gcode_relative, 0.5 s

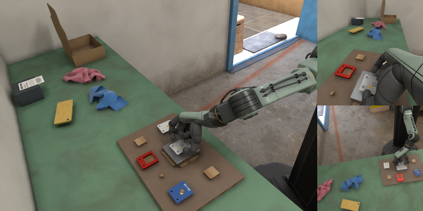R 556 28 49, 52 21 -83, 35 -94 -2, 33, tips 21 20 131, 21 92 133, 8 52 89, -13 48 79. Camera 651 558 657, -7 -78 -62, -98 18 -11

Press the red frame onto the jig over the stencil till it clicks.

G91 G1 X66.2 Y3.6 Z4.0 A-0.1 B-1.1 C0.5 S32.8
